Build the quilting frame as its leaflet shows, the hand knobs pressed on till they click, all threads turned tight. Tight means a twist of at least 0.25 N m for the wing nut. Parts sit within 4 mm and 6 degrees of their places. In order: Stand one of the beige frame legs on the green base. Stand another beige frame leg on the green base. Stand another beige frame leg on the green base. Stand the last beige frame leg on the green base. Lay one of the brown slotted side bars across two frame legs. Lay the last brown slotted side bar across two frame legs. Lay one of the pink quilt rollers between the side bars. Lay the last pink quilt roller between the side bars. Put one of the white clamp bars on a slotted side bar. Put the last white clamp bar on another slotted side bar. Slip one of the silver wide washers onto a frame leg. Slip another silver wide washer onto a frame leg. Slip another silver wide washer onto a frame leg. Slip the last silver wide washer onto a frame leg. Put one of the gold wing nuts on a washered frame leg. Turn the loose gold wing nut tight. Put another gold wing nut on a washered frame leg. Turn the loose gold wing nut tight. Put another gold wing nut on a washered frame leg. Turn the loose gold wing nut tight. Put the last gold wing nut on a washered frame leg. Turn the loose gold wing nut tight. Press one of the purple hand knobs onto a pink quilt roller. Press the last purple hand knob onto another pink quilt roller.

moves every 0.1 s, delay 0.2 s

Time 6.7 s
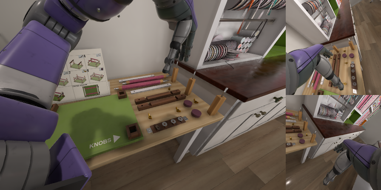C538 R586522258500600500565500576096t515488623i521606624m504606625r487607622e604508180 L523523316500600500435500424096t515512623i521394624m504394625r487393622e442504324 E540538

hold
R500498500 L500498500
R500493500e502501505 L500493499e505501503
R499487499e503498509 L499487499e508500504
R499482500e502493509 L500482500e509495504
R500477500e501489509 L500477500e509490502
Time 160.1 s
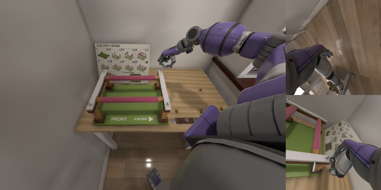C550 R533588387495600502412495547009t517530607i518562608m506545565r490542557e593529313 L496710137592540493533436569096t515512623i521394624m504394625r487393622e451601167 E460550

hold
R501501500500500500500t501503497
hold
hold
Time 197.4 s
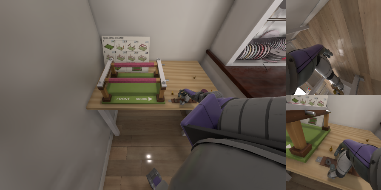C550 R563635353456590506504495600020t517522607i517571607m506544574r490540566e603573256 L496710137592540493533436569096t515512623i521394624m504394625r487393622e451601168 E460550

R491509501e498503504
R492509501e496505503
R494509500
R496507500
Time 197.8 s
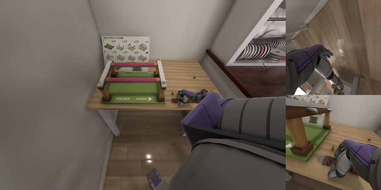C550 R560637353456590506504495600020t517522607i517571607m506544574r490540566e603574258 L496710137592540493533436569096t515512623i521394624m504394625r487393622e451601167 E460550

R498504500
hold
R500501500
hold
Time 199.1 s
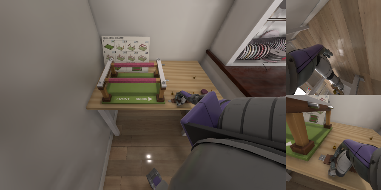C550 R559640353456590506504495600010t517529607i518563609m506544574r490540566e601576258 L496710137592540493533436569096t515512623i521394624m504394625r487393622e451601168 E460550

Rt500502498i501496497m500500498r500500498
Rt500503498i501496497m500500497r500500497
Ri501496499m500500497r500500497
Rm500500497r500500497
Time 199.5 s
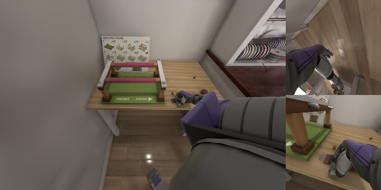C550 R559640353456590506505495600009t517529606i518562608m506544573r490540565e601576258 L496710137592540493533436569096t515512623i521394624m504394625r487393622e452601168 E460550

Ri501495498m500500497r500500497
Rm500500497r500500497
Rm500500497r500500497
R499499501
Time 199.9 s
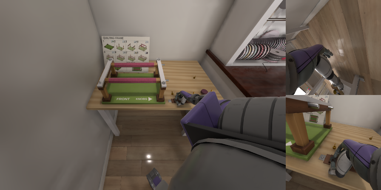C550 R559640353456590506505495600008t518530606i518562608m506544569r490541562e601576258 L496710137592540493533436569096t515512623i521394624m504394625r487393622e451601168 E460550

R500497501m500500497r500501498
R501493501e504495501
R502491500m500501498r500501499e507490501
R502492499t500500499i500496498m500501500e506491501
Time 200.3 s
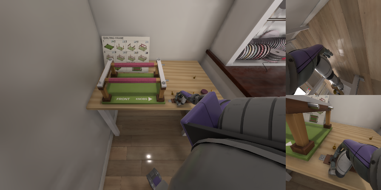C550 R559639353456590506504495600008t518530606i518562608m506544566r490541558e601575258 L496710137592540493533436569096t515512623i521394624m504394625r487393622e452601168 E460550

Rm500500502r500500501e503495501
Rr500500502
Ri501497499m500499502
R500500500r500500502
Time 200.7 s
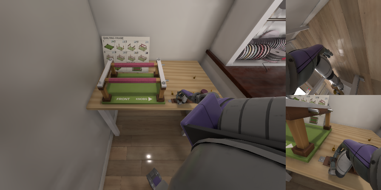C550 R560637353456590506504495600009t518529606i518562608m506544566r490542558e604573258 L496710137592540492533436569096t515512623i521394624m504394625r487393622e452601168 E460550

R500489500e506491502
R500474501e514478504
R498460501e520464507
R496452500500499499500e521456510
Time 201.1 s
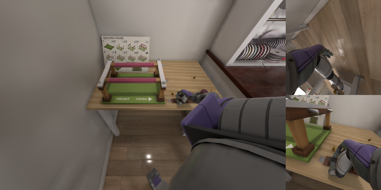C550 R560635353456590506504495600008t518529606i518562608m506543567r490542560e604571258 L496710137592539493533436569096t515512623i521394624m504394625r487393622e452601168 E460550

R491449500500498499500e518456511
R485449501501496499500m500500501
R478450502501495498500t500502499i500496498r500500499
R472452502502493497500m500501499
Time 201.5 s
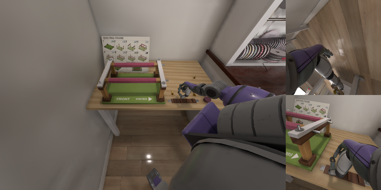C550 R557614353457590506503495600008t518529606i518562608m506543567r490542560e613552263 L496710137592540493533436569096t515512623i521394624m504394625r487393622e451601167 E460550

R465459502502491496500t500503499r500500498e500491521
R459465503502490496500m500501498
R453471504503489495500m500500498
R449478504503487495500i501495498r500501499
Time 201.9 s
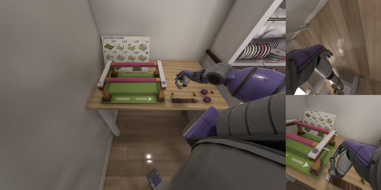C550 R547597353461592504494493600008t518530606i518562608m506544567r490542559e614548268 L496710137592540493533436569096t515512623i521394624m504394625r487393622e451601167 E460550

R447485504503487494500t499502498
R446490504504487494500i501496498
R445494504504487494500t499500499
R444498504504486494500m500500502r500499501
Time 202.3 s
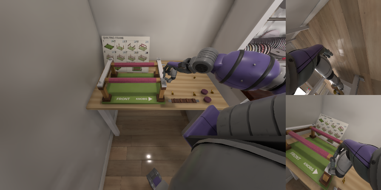C550 R524587355468595502474490596008t518530607i518562608m506544565r490543558e608541292 L496710137592540493533436569096t515512623i521394624m504394625r487393622e451601167 E460550

R443499504504486494500i500497499r500499502
R443500503504486494500m500500502
R444500503503487494500
R444500503503487494500
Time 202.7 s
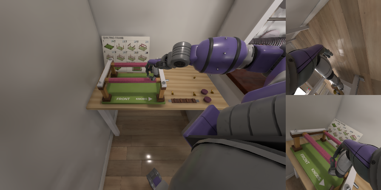C550 R504586357476597502457488589009t518529606i518562608m506544566r490542559e598532308 L496710137592540493533436569096t515512623i521394624m504394625r487393622e451601167 E460550

R445499503504487494500t500502499i501497499
R444499503504486494500i501496498
R445499503504486494500t500503499m500500499r500500499
R444499503504486494500m500500498
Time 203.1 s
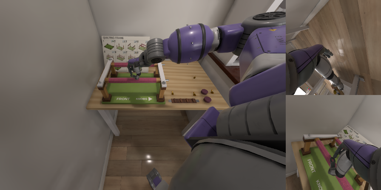C550 R482586358484599502440489579008t518529606i518562608m506544567r490542560e577523325 L496710137592540493533436569096t515512623i521394624m504394625r487393622e451601167 E460550

R445500503504487495500t499502498r500501498
R444500503504487495500
R445502503504487494500m500500499
R448504503504487494500
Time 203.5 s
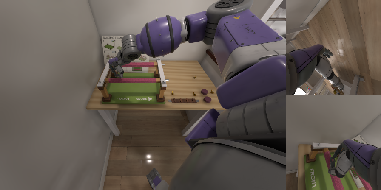C550 R459586359492600505425491565008t518530607i518562609m506544565r490542558e553518333 L496710137592540492533436569096t515512623i521394624m504394625r487393622e451601167 E460550

R463511502503491496500
R481517501502496499500e476507499
R495515501
R500508501500499500500t499500499i500497498m500500501
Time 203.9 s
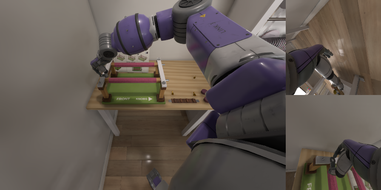C550 R438589360500600509414495550008t518530606i518562609m506544565r490543558e530518334 L496710137592539492533436569096t515512623i521394624m504394625r487393622e451601167 E460550

Rm500500502r500499501
Rr500499502
R500500500t500501499m500500502
Rr500500502
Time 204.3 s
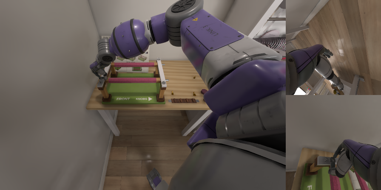C550 R437592361500600509413495549009t517529606i518562608m506544566r490542558e528519334 L496710137592540493533436569096t515512623i521394624m504394625r487393622e451601167 E460550

hold
hold
hold
R499500498
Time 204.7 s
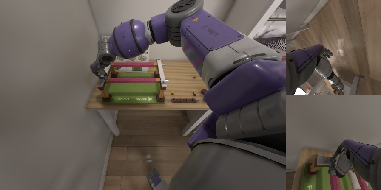C550 R437593361500600509413495549009t518529606i518562608m506544567r490542560e529519334 L496710137592540493533436569096t515512623i521394624m504394625r487393622e451601167 E460550

R498500495
R497501494
R497501494
R497501495499501499500
R498501495
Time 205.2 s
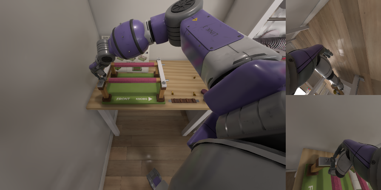C550 R436593359500600509413495550009t518529606i518562608m506544567r490542560e528519334 L496710137592540493533436569096t515512623i521394624m504394625r487393622e451601167 E460550

R497501495
R498501495
R499502497
R500503499
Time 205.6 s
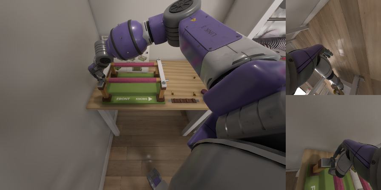C550 R435593357500600508414496550009t518529606i518562608m506544567r490542560e527519334 L496710137592540493533436569096t515512623i521394624m504394625r487393622e451601167 E460550

R500503500
R500503500
R500503500
R500503500
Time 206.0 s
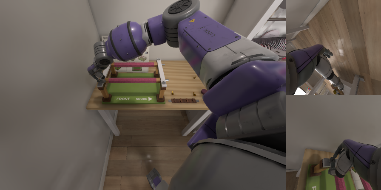C550 R435594356500600508414496550009t518529606i518562608m506544567r490542560e526520334 L496710137592540493533436569096t515512623i521394624m504394625r487393622e451601167 E460550

R500504500
R500504500
R500505500
R500504500
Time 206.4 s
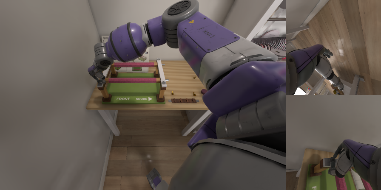C550 R435595356500600508414496550009t517529606i518562608m506544567r490542560e526521334 L496710137592540493533436569096t515512623i521394624m504394625r487393622e451601167 E460550

R500504500
R500503500
hold
hold
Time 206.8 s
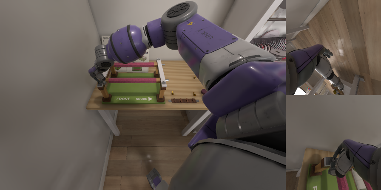C550 R435597356500600508414496550009t517529606i518562608m506544567r490542560e526522334 L496710137592540493533436569096t515512623i521394624m504394625r487393622e451601167 E460550

hold
Ri500498500
R500499500t500501500i500499500
R500498500t500499500i500501500
R500496500t500498500i500502499
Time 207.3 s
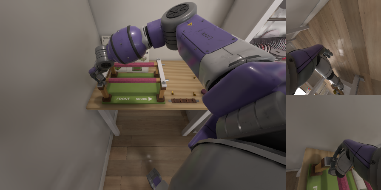C550 R435597356500600508414496550009t517529606i518562608m506544567r490542560e526522334 L496710137592540493533436569096t515512623i521394624m504394625r487393622e451601167 E460550

R500486500t500496501i500503500
R500474500t499495500i499506500m500500501r500500501e504482498
R500464500t499491502i499510500m500499504r500499503
R500463500t499494500m500499505r500499504
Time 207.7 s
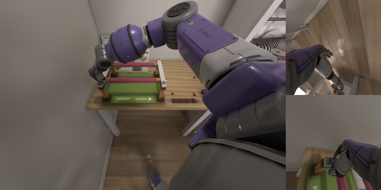C550 R435595356500600508414496550012t517527606i518564608m506544567r490542560e526521334 L496710137592540493533436569096t515512623i521394624m504394625r487393622e451601167 E460550

R500477500m500500504r500499504
R500490500m500500503
hold
hold
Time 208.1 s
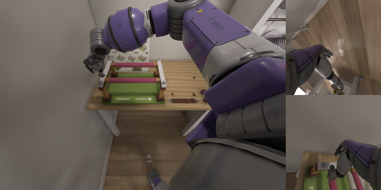C550 R435582357500600508414496550024t516520607i517574608m506543573r490540565e528514333 L496710137592540493533436569096t515512623i521394624m504394625r487393622e452601168 E460550

Rt500500501i500501502m500500501
Rt501496508i500508510m499501512
Rt502485515i502519516m498514534
Rt500475515i504525513m499537546
Rt499476508i505520505m501557535
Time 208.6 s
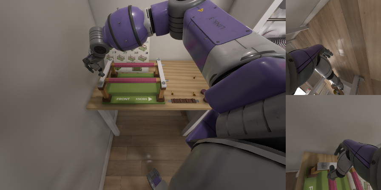C550 R435582357500600508414496550030t517517612i516580616m506543583r490540566e528514333 L496710137592540493533436569096t515512623i521394624m504394625r487393622e452601168 E460550

Ri505509500m502546515
Rt498493498i504503499m501527501
Rt499497499
hold
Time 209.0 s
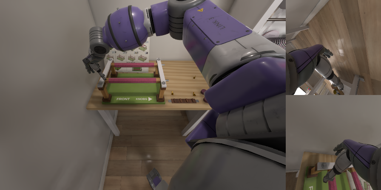C550 R435582357500600508414496550095t517491624i522604625m506597626r490540566e528514333 L496710137592540493533436569096t515512623i521394624m504394625r487393622e452601168 E460550

Ri500503499m500501500
hold
hold
hold
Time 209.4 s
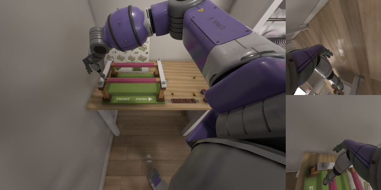C550 R435582357500600508414496550096t515488623i524603625m506606625r490540566e528514333 L496710137592540493533436569096t515512623i521394624m504394625r487393622e452601168 E460550

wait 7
R511500501500505500500t499509501i500495500m500495500
R524501501500511501500t499515501i500490500m500489500
R536501502500516501500t500515501i500490500m500488500
R541500502500518501500t500512500i500493499m500488500e530497501
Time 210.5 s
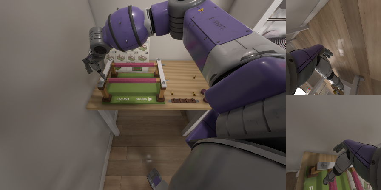C550 R438582357501600508416496554093t515493624i523600626m506603625r490540566e532514334 L496710137592539493533436569096t515512623i521394624m504394625r487393622e452601168 E460550

R543501502499519500500t500513500i500492499m500488500e531497500
R543502502499519500500t500513500i500489500m500488500e531500498
R543501502500519500500t500506500i500488500m500488500e530502498
R544501502500519500500t500503500i500490500m500495500e530502496
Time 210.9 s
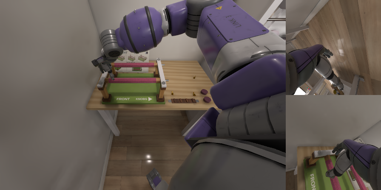C550 R455583357501600508433495574061t515511624i523588625m506587625r490540566e545513334 L496710137592540493533436569096t515512623i521394624m504394625r487393622e452601168 E460550

R544501502499520500500t500502500i500495500m500495500e529503495
R544502503499520500500i500497500e528504495
R543502503500519500500t500502500e528505494
R543502502500519500500t500501500m500499500e527506492
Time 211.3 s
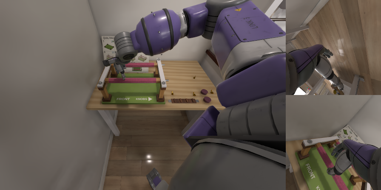C550 R471583358502600507453495588046t515516624i523577625m506578625r490540566e555514332 L496710137592540493533436569096t515512623i521394624m504394625r487393622e452601168 E460550

R543502502499520500500t500503500i500498500m500498500e527507492
R543501502499519500500t500501500i500499500m500499500e528511491
R544501503500519500500e529515489
R543502502500519500500i500501500
